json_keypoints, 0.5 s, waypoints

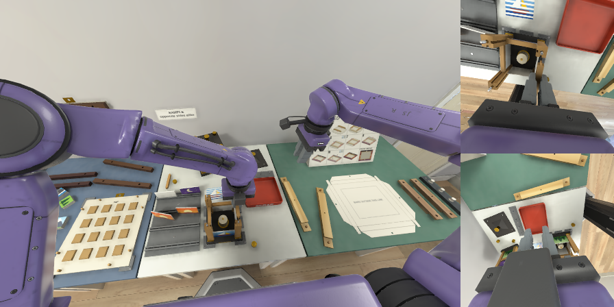R 449 -290 303, 0 0 -100, -100 3 0, 22. L 356 -59 196, -1 0 -100, -2 -100 0, 10. Base. Camera 128 -10 701, 67 -8 -74, -11 -99 0
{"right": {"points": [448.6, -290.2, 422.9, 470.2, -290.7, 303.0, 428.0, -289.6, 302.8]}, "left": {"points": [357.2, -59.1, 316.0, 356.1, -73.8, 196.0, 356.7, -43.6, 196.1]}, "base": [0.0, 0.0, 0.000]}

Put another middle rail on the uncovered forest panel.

{"right": {"points": [449.0, -289.7, 422.8, 470.6, -290.2, 302.9, 428.5, -289.0, 302.7]}, "left": {"points": [357.4, -58.3, 305.9, 356.4, -68.9, 186.0, 356.6, -48.7, 185.9]}, "base": [-0.1, 0.0, 0.000]}
